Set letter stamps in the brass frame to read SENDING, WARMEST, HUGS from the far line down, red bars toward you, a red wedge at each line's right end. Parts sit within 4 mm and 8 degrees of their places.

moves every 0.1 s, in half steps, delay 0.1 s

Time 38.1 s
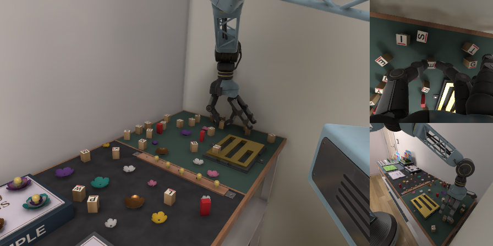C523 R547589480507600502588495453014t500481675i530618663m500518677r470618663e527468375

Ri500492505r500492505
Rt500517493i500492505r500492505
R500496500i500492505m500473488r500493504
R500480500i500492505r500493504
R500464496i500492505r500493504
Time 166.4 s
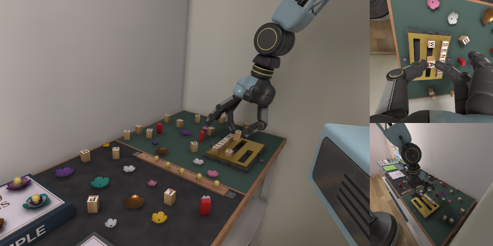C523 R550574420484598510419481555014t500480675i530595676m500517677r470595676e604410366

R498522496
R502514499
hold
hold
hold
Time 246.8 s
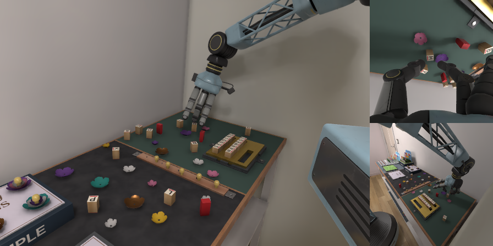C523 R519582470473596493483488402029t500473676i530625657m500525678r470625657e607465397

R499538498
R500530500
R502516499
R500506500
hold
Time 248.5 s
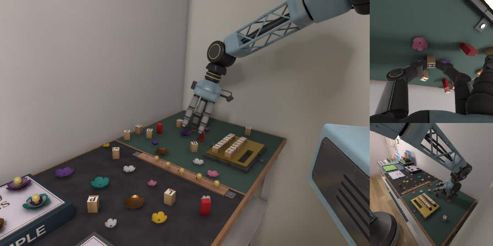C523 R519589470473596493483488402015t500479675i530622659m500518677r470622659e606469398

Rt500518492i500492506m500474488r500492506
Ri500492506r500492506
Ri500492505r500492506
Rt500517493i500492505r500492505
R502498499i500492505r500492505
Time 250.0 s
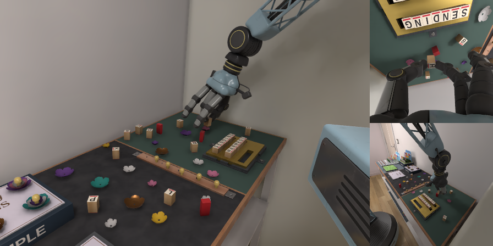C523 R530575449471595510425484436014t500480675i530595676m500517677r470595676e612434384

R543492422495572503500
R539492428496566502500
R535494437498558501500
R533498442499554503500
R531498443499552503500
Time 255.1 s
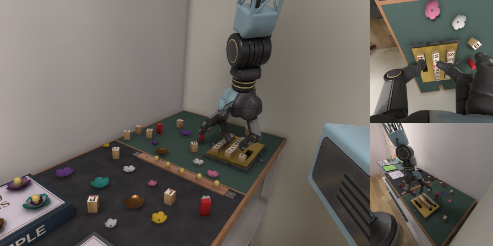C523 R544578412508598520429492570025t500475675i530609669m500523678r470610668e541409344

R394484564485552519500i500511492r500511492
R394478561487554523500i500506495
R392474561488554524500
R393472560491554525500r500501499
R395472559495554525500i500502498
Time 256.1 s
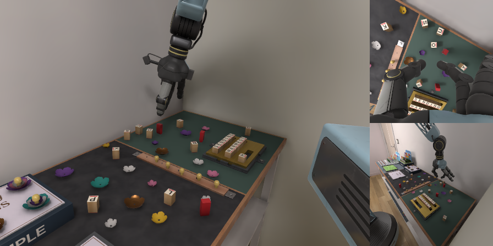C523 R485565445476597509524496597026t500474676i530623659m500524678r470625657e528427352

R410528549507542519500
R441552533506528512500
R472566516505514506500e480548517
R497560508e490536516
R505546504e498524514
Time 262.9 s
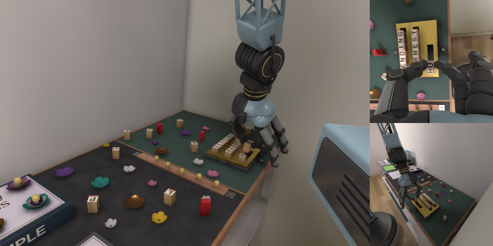C523 R557579412516592536577511437014t500480675i530596676m500517677r470595676e521416331

R497530504
R501520502
R504510498
R504506495
R503506492496500497500e499502503
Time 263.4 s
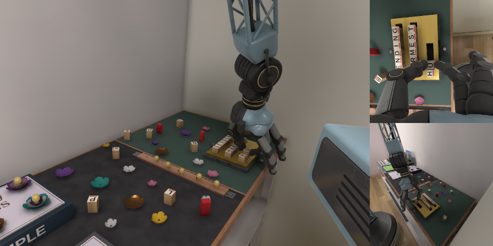C523 R557585412516592535577511438014t500480675i530596676m500517677r470595676e513425332

R503506492493502495500e516492514
R502504499494500492500e526486520
R500504504498500492500e516494514
R498506505496500493500e478520491
R497506504495500494500e441546468
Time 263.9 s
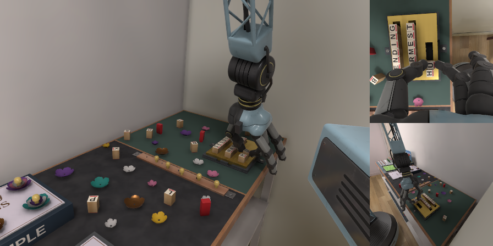C523 R556586412520592532578505437014t500480675i530596676m500517678r470595676e516423334

R498502501495500491500e427558454
R498498501495500491500e432558452
R496500500495500491500e444554457
R495502498496500493500e458542467
R496502497e477524482
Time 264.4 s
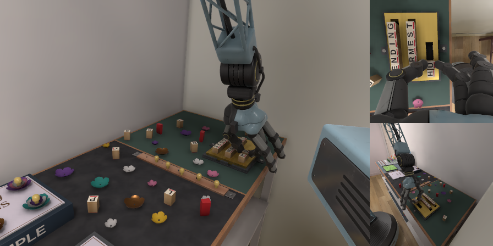C523 R555586412527592528578496437014t500480675i530596676m500517678r470595676e501436325

R499502498
hold
hold
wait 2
Rt500514495i500499500m500478490
Rt500505498m500491497
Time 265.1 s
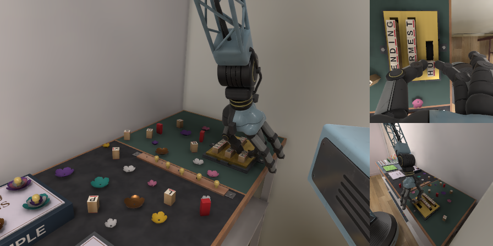C523 R555587412528592527578495437014t500480675i530596676m500517678r470595676e498439322

Rt500499500i500501500m500500501
Ri500501500m500501500
Rt500499500
Rt500499500m500500499
Rt500497500m500502499
hold
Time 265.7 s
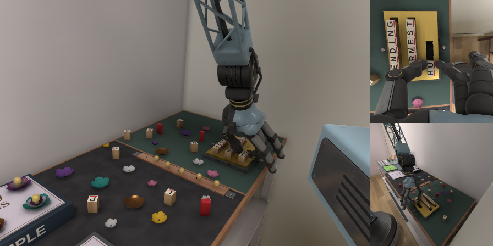C523 R555587412528592527578495438018t500478675i530597676m500519678r470595676e498439322

Rt500497500
Rt500497500
R500500500t500497500
R500484500
R500468500500498500500
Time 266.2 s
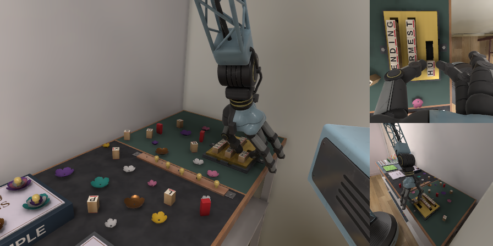C523 R555587412528592527578495437021t500477674i530597676m500521678r470595676e498439322

R504462507498482501500t500499501i500508496m500501500r500509496
R510464515496464502500t500500501i500516491m500502500r500519490
R514470522495458503500i500517490r500520489
R509482518496462502500i500514491r500516489e586432552
R504494512496466502500i500510492r500511491
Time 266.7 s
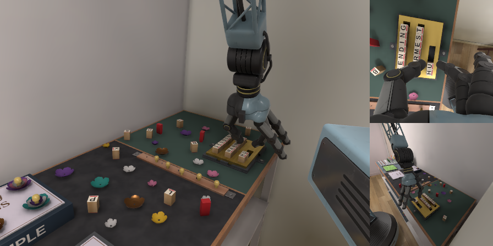C523 R556578415521593530589495456025t500475675i530610669m500523678r470611668e512423328

R503498510496470500500i500508494r500505496
R507498514496470502500
R506498511496470502500i500504496
R506496512496468502500i500505496r500505496
R506496512496468502500i500505496r500505495
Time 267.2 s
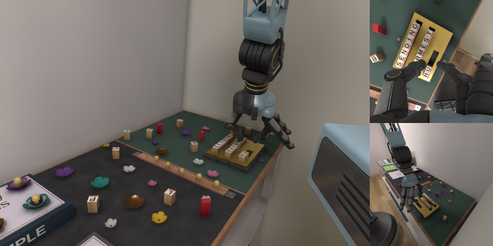C523 R557577418511594532598494484025t500475675i530618663m500523678r470620661e534411341

R505496513496466500500i500505496
R505496513496466500500i500505496r500504496
R503496514496466500500i500503497
R508498516494460501500
R507500519493446499500i500503497
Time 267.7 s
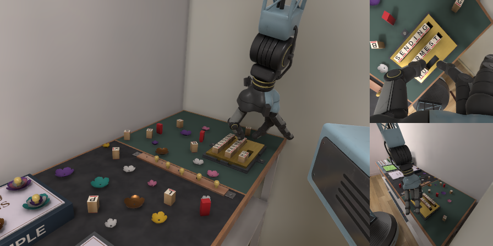C523 R558577421503595531599493512025t500475675i530623659m500523678r470620661e554406350

R510500524493434499500
R510500528492424497500r500505496
R509502531493418495500i500504496
R509502534494414492500
R510500533495414491500r500501499
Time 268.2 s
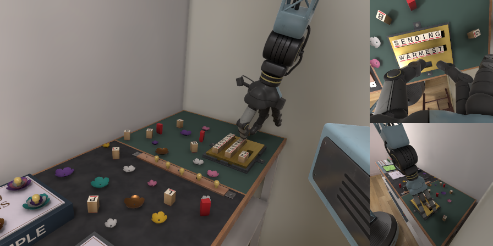C523 R560577428489597521570493571025t500475675i530622659m500523678r470624658e571407359

R509500531497414490500i500503497
R508502532500414491500e524522528
R509502534500414491500i500503497
R509502534502414490500
R512504532504414491500
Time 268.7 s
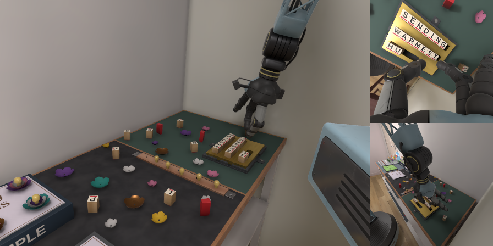C523 R562577435486599509503492600025t500475675i530621660m500523678r470625657e579413367

R510504528504414491500i500503497
R510504528505414493500
R509504531507414492500
R509502531508414494500i500503497
R508500532509414495500
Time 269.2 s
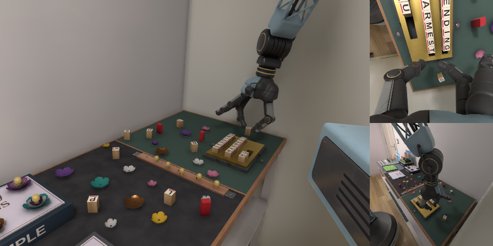C523 R566578444491600502423492563025t500475675i530620661m500523678r470625657e587418373

R509496536512414496500
R511496535512414496500i500503497
R509498534511416499500i500503497e548518514
R509498534510416502500i500506494
R509496536511414503500
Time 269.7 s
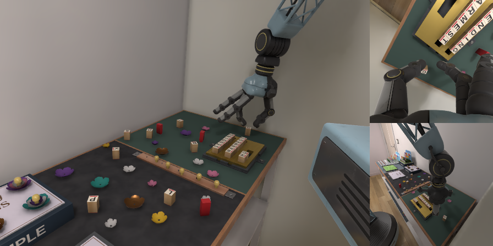C523 R568578453492600505401493487025t500475675i530618663m500523678r470625657e599423377

R512496537511414503500
R510492537510416506500
R509492534508420507500
R511494530506428508500
R508502528505436506500
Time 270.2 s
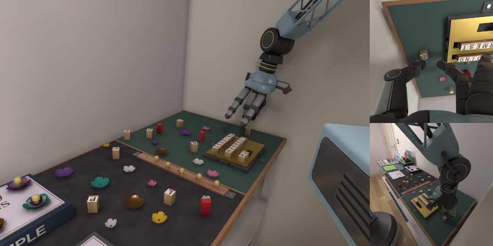C523 R571576463485599504440494420025t500475675i530619662m500523678r470625657e619432382

R506516520505458504500
R503528510502480504500
R501522502
hold
R499500498
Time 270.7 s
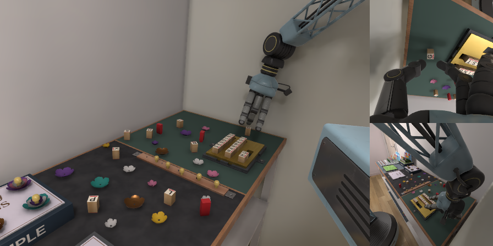C523 R572580467480598501471495405025t500475675i530619662m500523678r470625657e628442385

hold
hold
hold
R498520501t500498500m500502500
R498538501
R498542501
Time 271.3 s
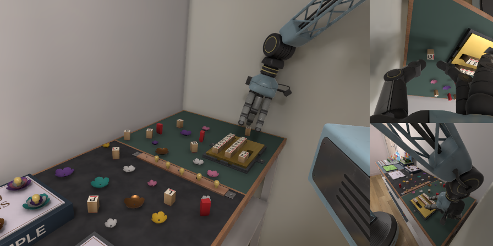C523 R572582467480598501470495405025t500475675i530619662m500523678r470625657e627443386

R500528500
R501514497
R500506500
hold
hold
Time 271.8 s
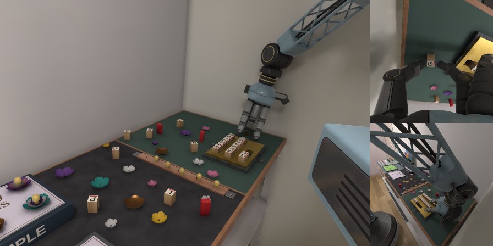C523 R572589467480598501470495405029t500473675i530619662m500525678r470625657e627447388

Rt500501500m500499500
Rt500504500m500496500
hold
Rt500504500m500496500
Rt500504500m500496500
Rt500504500m500496500
Rt500504500m500496500
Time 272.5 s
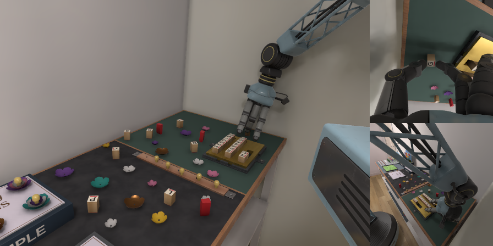C523 R572589467480598501470495405020t500477675i530619662m500520678r470625657e627447388

Rt500502499i500505495m500495498r500499501
Rt500509497i500502498m500485494r500495504
Rt500515493i500499501m500475488r500493506
Rt500517493i500495504m500473488r500493506
Rt500518493i500494504r500492506
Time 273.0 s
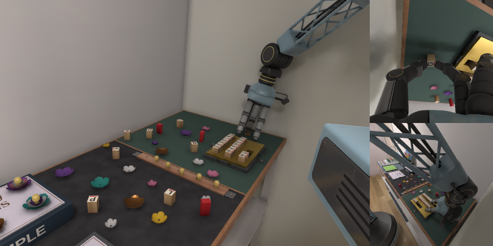C523 R572589467480598501470495405014t500480675i530617664m500517677r470620661e627447388

Ri500494505r500492506
Ri500494504r500492506
Ri500492505r500492505
R502496499r500492505
R502482499r500493504
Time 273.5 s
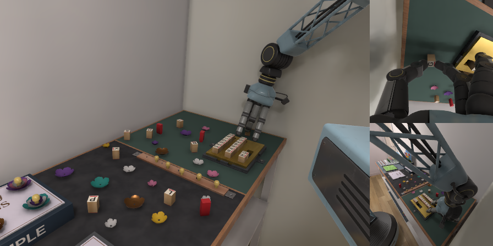C523 R572589467480598501470495405014t500480675i530607671m500517677r470608669e627447388

R499464498500504500500i500496502r500492504
R496450488502524499500
R493446479502546499500i500496502r500494503
R492458472503564496500i500496502r500494503
R491476469501576497500e419420465
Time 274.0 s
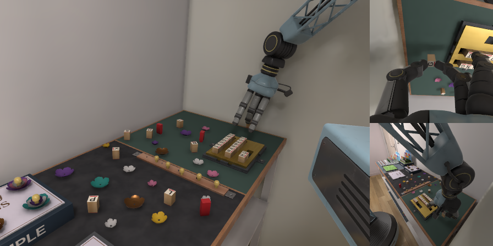C523 R571578465482598507448496414014t500480675i530601674m500517677r470599674e624437383

R491488469501580497500
R492490471501580497500t500517493i500497501
R494490471501576497500
R493492474501572497500
R493494474501570497500i500498501
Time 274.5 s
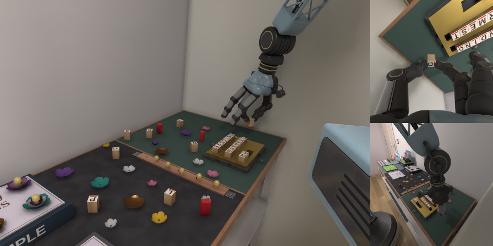C523 R569575457493598518404498470014t500480675i530596676m500517677r470595676e601419375

R492494475499570498500
R492494475498570496500
R492494475498570496500
R491496473498572496500
R492496472498576496500
